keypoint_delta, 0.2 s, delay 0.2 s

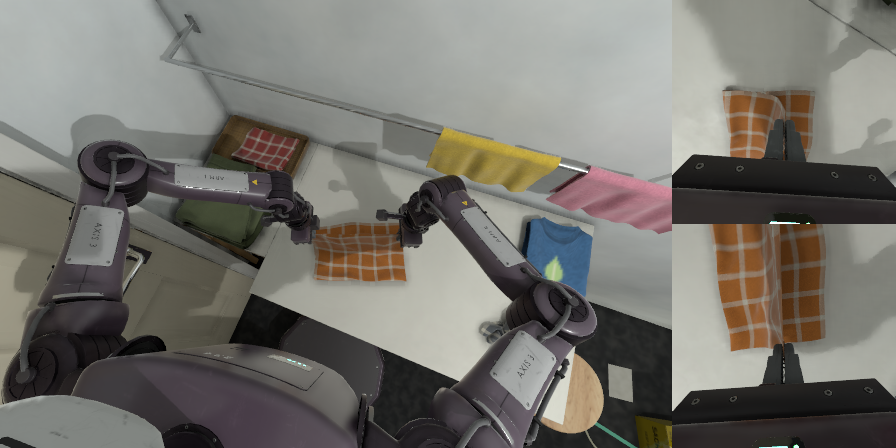R 113 873 251, -15 99 -2, 2 2 100, 2. L -153 870 266, 10 99 -2, 2 2 100, 2. Base. Camera 988, -8 94 32, 100 9 0

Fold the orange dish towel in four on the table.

R501537526500500499500500490 L502538528498500490498499499 B500500500
